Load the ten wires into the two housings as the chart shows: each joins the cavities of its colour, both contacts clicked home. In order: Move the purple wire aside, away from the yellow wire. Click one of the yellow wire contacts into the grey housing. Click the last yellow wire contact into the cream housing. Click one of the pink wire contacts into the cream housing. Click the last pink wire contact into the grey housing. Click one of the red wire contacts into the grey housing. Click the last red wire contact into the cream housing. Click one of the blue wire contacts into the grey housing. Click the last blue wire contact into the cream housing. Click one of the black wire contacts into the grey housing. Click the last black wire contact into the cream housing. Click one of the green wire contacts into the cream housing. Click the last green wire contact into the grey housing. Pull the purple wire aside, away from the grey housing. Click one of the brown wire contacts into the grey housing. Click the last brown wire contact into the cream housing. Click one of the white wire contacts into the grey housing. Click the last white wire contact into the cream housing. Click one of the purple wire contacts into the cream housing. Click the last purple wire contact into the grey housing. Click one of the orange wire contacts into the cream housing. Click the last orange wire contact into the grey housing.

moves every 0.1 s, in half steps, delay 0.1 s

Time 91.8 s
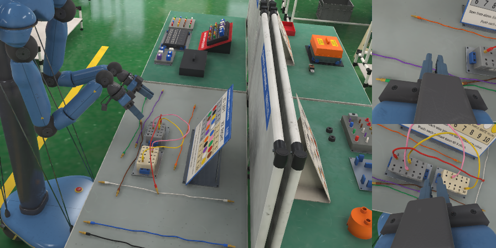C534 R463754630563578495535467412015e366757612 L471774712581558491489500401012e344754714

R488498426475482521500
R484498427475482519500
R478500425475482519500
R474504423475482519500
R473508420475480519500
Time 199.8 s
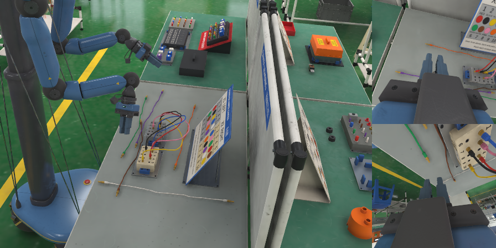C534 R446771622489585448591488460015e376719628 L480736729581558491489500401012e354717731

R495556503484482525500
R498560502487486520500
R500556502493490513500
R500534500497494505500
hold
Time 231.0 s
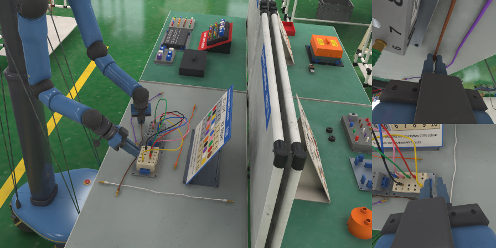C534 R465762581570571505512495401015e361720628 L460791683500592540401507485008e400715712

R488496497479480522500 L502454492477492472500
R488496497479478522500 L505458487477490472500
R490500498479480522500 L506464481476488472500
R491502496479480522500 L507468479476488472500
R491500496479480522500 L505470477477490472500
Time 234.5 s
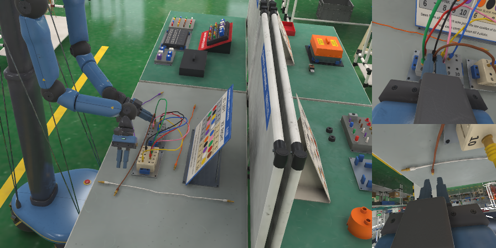C534 R449779576495576436600500491015e374720624 L476777662588547490489500401008e381720727

hold
hold
R500500498
L500506500
L500514500
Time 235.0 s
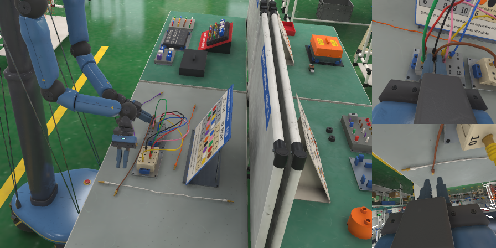C534 R449779576495576436600500491015e374720624 L476778662588546490489500401008e381720727

L498522500499500504500
L498526502
L498530502501500506500
L498526502
hold
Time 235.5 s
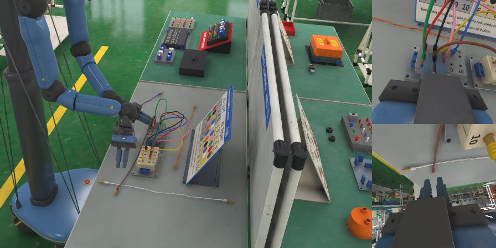C534 R448779576495576436600500491015e374720624 L476781662588546490489500401009e382720725

hold
R499508477502504500500 L500510500501502504500
R494518452502508500500 L500504500500502502510
R492528437500510500500 L500504500500500502504
R490534434500512500500
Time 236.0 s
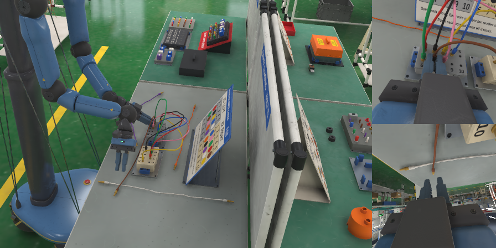C534 R448782569492577437599500487015e377719622 L476781662588546490489500401008e381720726

R491540449500516500500
R495544468500516500500 L498500500
R497538485 L482494500
R499528496 L462482504
R500516502 L451466516500504502500
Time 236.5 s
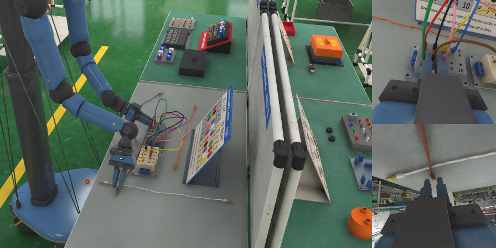C534 R446793559485577438597500477015e384718619 L474780661588547490489500401012e379720729

R498510502500500500484 L452454530497506503500
R498504502 L465448546499502504500
R498506502500500500500 L482446551502496500503
L494454546
L500468535
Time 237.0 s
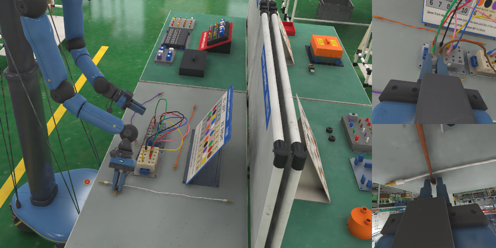C534 R446794560485576437597500477010e385718619 L464767672587549489488499401012e369719743

L502484519502498500500
hold
L502500498
hold
hold
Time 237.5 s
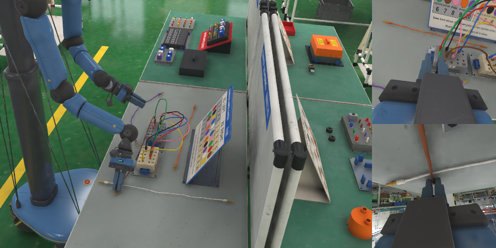C534 R446794560485576437597500476009e385718619 L464764676587549491489500401015e368719745

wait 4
L502502498
hold
hold
hold
R500478498505502497500
R502450498508502492500
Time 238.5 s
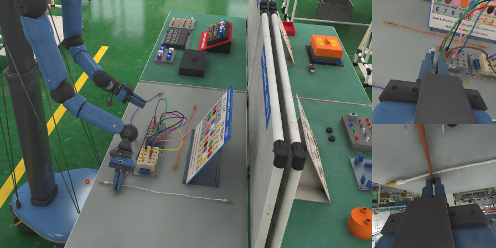C534 R446793560485577438597500476009e384718619 L464764676587549491489500401015e368719745

R511422507509504488500
R519408517509506486500
R530402523512504484500
R535404526513504487500
R537406529513504489500 L500500500
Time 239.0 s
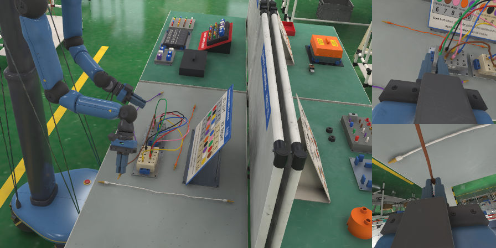C534 R452768564494585447595489472009e380719620 L464764676587549491489500401015e368719745

R535406528511506488500
R535402528511506486500
R533402528512506484500
R533402526510506482500
R533404526509508479500
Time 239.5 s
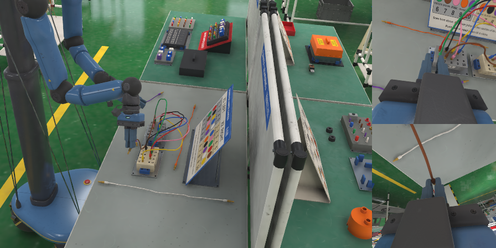C534 R461742572504590457591479465009e387717618 L464764675587549491489500401015e368719745

R534412524510512475500
R534426520512512472500
R528452512518512473500
R521478507524512477500
R514502503528510484500
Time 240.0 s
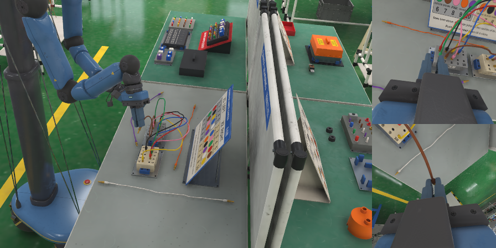C534 R469726576522593469580465451008e393715616 L464764676587549491489500401015e368719745

R510518500533508489500
R506530501536506494500
R504540501535506498500
R502546500534504502500
R500550502536502502500
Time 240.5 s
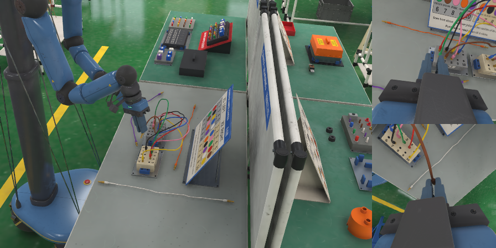C534 R471735577525597499575480437008e393714610 L464764675587549491489500401015e368719745

R499554504536502502500
R501558506536502502500
R501564513535500498500
R500568518534500493500
R502570527533498489500
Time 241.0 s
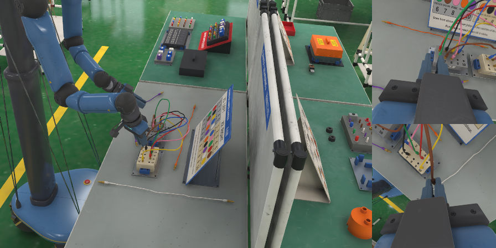C534 R471752579525591532575503433008e392714606 L464764675586549491489500401015e368719745

R503570531531498482500
R504566536528500477500
R508562539524502475500
R513554536520504474500
R514548530518504473500
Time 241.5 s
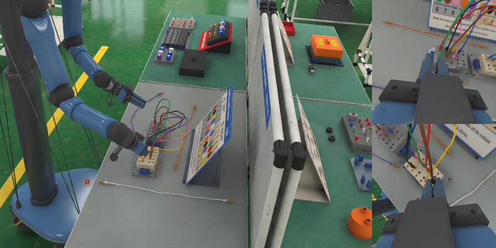C534 R473769589542573553575505435008e387716607 L464764675587549491489500401015e368719745

R513536523513502478500
R511524515505500485500
R507512508502500492500
hold
hold
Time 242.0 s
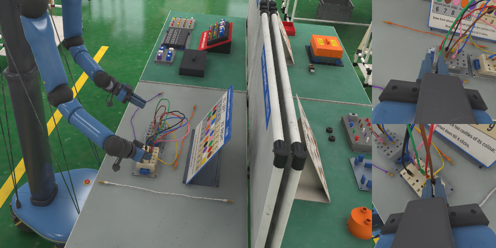C534 R476775593551564558575500434008e386716608 L464764675587549491489500401015e368719745

hold
hold
hold
R498504500
R498508500
R498516500
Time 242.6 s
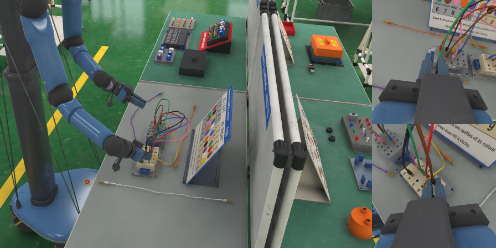C534 R475776593551564558575500434008e386716608 L464764675587549491489500401015e368719745

R500522500
R500516500
hold
hold
hold
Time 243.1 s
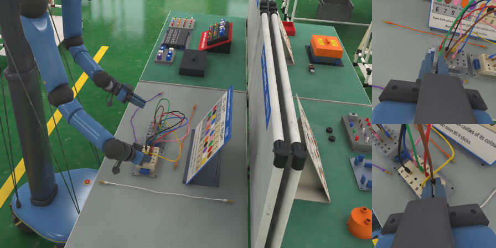C534 R475778593551563558575500434008e387716607 L464764676587549491489500401015e368719745

hold
hold
hold
R498516500498500502500
R498526500497500503500
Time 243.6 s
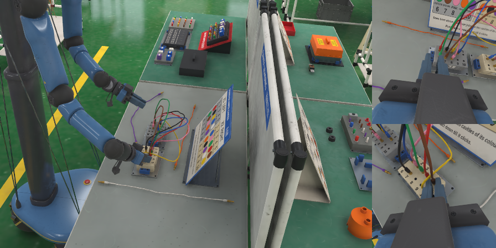C534 R475779593551564558575500434008e387716607 L464764676587549491489500401015e368719745

R498526500497500505500
R498530500495500505500
R498528500495500505500
hold
hold
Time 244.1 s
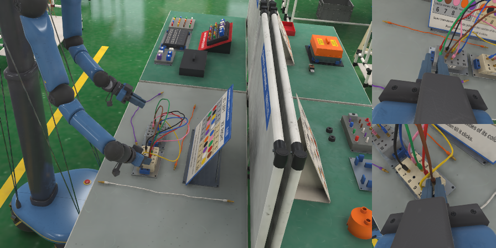C534 R475781593551564557575500434009e388715606 L464764676587549491489500401015e368719745

R500512500500500502510
R500504500500500500504
hold
R502498502
R511470515
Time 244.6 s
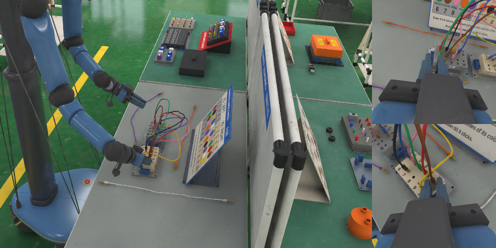C534 R475781592551564558575500434018e388715606 L464764675586549491489500401015e368719745

R519444525500500500500
R514456520
hold
R502496502
hold
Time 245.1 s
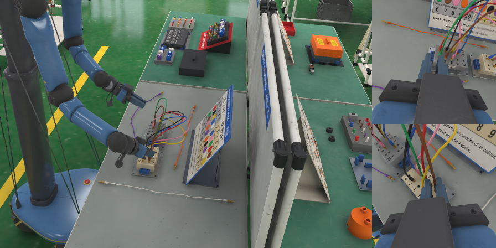C534 R478773596550565557575500434012e386716609 L464764676587549491489500401015e368719745

hold
hold
hold
hold
hold
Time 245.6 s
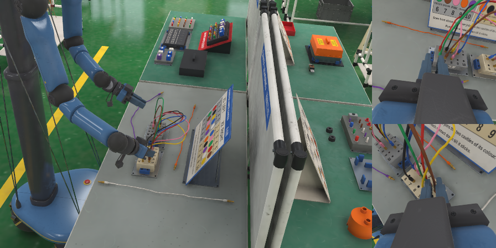C534 R478773596551564558575500434012e386716609 L464764675587549491489500401015e368719745

hold
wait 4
R502500502500500500488
hold
hold
hold
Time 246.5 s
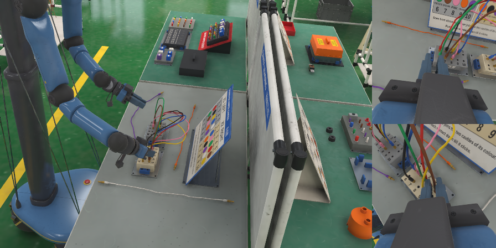C534 R478774596550564558575500434005e387716609 L464764675587549491489500401015e368719745

hold
R500508500
R498516500500500502500
R498522500497502503500
R498528500
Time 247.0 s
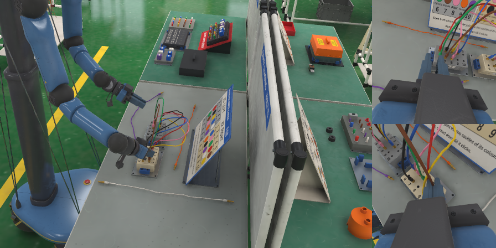C534 R478775596550564558575500434005e387716608 L464764676587549491489500401015e368719745

R498524500497500503500
hold
hold
hold
R495518497
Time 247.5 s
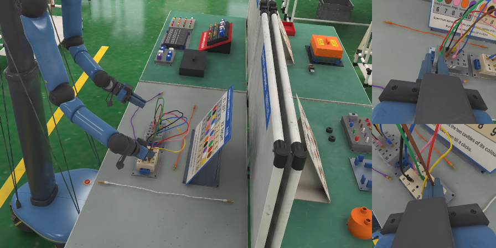C534 R479776596550565557575499434005e388716608 L464764676587549491489500401015e368719745

hold
hold
hold
hold
R497510497500500502500 L505500522
R497504497502500500510 L508500547
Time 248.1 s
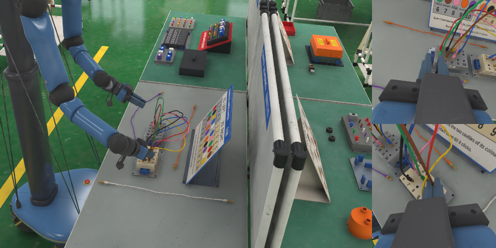C534 R479776596551565557575499434005e388716608 L464764676587549490489500401015e367719746

R497502497502500500508 L506500555
L505500550
L504498530
R495500497 L500498508
R485484484498502502500
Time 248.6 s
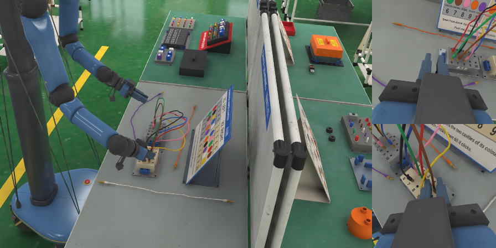C534 R478776596551564558575500434012e387716608 L466764688586549490489500401015e360717749

R472466469497502503500 L500500500
R463458463495508513500
R459460464491514523500
R462470469490516528500
R468482478489518530503
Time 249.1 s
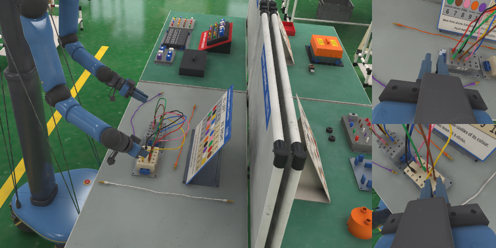C534 R470767587547573550569505428012e382717610 L466764688587549491489500401015e360717749

R473492484489518530500
R472498486489518530500
R472502488489518530500
R470504489487518532500
R467506491487516530500
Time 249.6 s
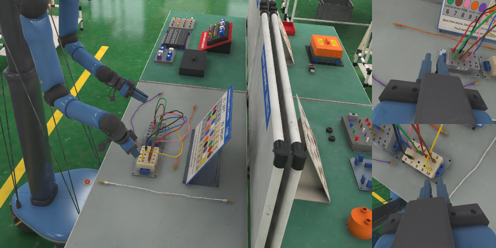C534 R462765583531589535553514416015e381718613 L466764688587549491489500401015e360717749

R465506490487516530500
R466506488487518530500
R464506486487518530500
R461504483489518530500
R461504483489518530500
